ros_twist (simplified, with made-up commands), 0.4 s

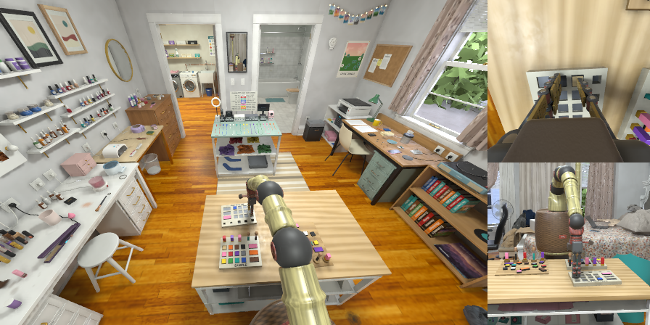R 774 -77 45, -3 0 -100, -99 13 3, 36. Base. Camera 57 170 1093, 77 -20 -61, -25 -97 0

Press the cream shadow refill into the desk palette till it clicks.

twist: {linear: {x: -0.042, y: -0.068, z: 0.091}, angular: {x: -0.01, y: 0.01, z: 0.03}}
gripper: {position: 0.034}
cmd_vel: {linear: {x: 0.000, y: 0.000}, angular: {z: 0.000}}
